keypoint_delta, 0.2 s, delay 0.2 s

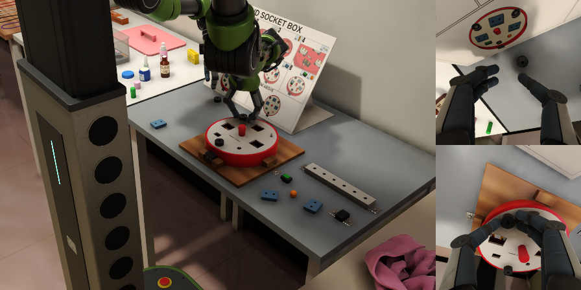R 80 765 1330, 1 100 0, 93 -1 -37, 25, tips 0 -21 144, 12 20 146, -12 21 146. L -13 769 1563, -1 100 7, 18 7 -98, 32, tips 0 25 145, 12 -24 147, -12 -24 146. Base. Camera 836, 0 55 84, 100 -1 0

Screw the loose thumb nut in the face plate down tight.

R500499500506500461492500537t500502500i500500500m500500500 L500500500500500495499499504t500500500i500501500m500500500 B500500500
